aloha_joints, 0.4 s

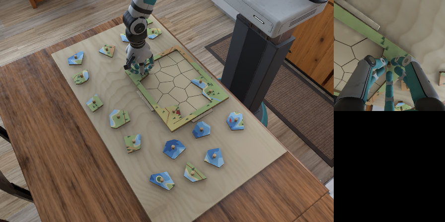R joints 7 44 104 -2 31 104, 581 -70 51, 1 -2 -100, -34 -94 2, 25, tips 0 -20 147, 19 -6 146, 12 17 147, -12 16 147, -19 -6 146. Torso joints 844. Base. Camera 893 624 907, -28 -45 -85, -83 55 -1
[0.126, 0.774, 1.813, -0.037, 0.543, 1.819, 0.16, 0.000, -0.020, 0.147, 0.019, -0.006, 0.146, 0.012, 0.017, 0.147, -0.012, 0.016, 0.147, -0.019, -0.006, 0.146, 0.844, 0.000, 0.000, 0.000]

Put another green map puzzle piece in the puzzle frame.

[0.243, 0.677, 1.909, -0.025, 0.543, 1.631, 0.15, 0.000, -0.020, 0.147, 0.019, -0.006, 0.146, 0.012, 0.017, 0.146, -0.012, 0.017, 0.147, -0.019, -0.006, 0.146, 0.844, 0.000, 0.000, 0.000]
